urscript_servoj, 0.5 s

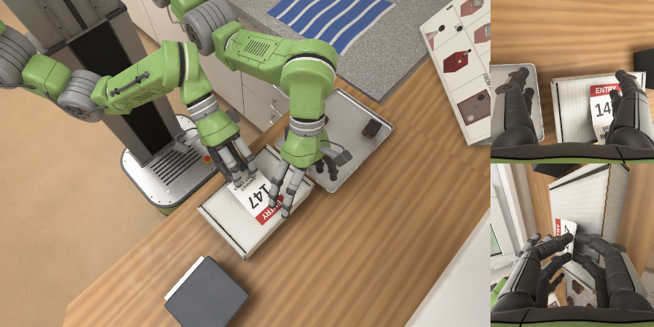R joints -36 -2 41 87 116 105 -5, 590 8 98, 74 -11 -66, -67 -2 -74, 2, tips 18 -5 145, 18 13 145, -18 5 146, -18 -8 146. L joints -5 23 45 48 155 113 -121, 697 84 87, 36 -26 -90, -8 -97 24, 126, tips 18 74 146, 18 -74 147, -18 -74 147, -18 74 147. Torso joints 720. Base. Camera 771 -126 652, -33 26 -91, 69 72 -4
servoj([-0.6255, -0.0407, 0.7165, 1.5104, 2.0172, 1.8311, -0.0844]) # right
rq_move(251) # right
set_thumb([0.018, -0.005, 0.145]) # right
set_index([0.018, 0.013, 0.145]) # right
set_middle([-0.018, 0.005, 0.146]) # right
set_ring([-0.018, -0.008, 0.146]) # right
servoj([-0.0946, 0.4025, 0.7839, 0.8403, 2.7140, 1.9752, -2.1077]) # left
rq_move(0) # left
set_thumb([0.018, 0.074, 0.146]) # left
set_index([0.018, -0.074, 0.147]) # left
set_middle([-0.018, -0.074, 0.147]) # left
set_ring([-0.018, 0.074, 0.147]) # left
set_torso([0.720])
set_base([0.000, 0.000, 0.0000])

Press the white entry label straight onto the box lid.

servoj([-0.6086, -0.0562, 0.7156, 1.5314, 2.0613, 1.8051, -0.1058]) # right
set_thumb([0.018, -0.006, 0.146]) # right
set_middle([-0.018, 0.002, 0.144]) # right
set_ring([-0.018, -0.004, 0.145]) # right
servoj([-0.1005, 0.3971, 0.7435, 0.8422, 2.7436, 1.9126, -2.0800]) # left
set_thumb([0.018, 0.075, 0.146]) # left
set_base([0.000, 0.000, -0.0001])
